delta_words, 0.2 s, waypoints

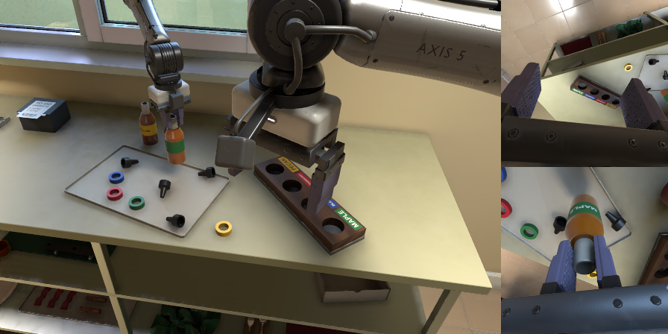R -200 526 901, 0 100 0, 79 0 61, 24. L 37 260 326, 0 100 0, -79 0 61, 94. Base. Camera 718, 1 60 80, 100 -2 0

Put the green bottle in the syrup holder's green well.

R up 1 tipaway 0 close 6 L right 0 B499503510
